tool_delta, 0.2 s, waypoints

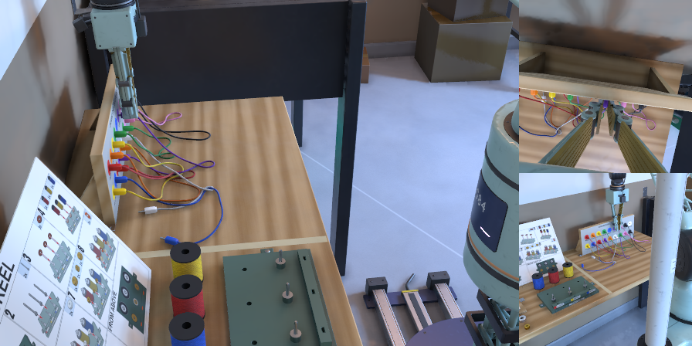R -308 631 1224, 0 100 0, -11 0 99, 11. Base. Camera 766, -1 56 83, 100 2 0

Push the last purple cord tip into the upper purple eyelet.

R512499500500500499489 B500500501
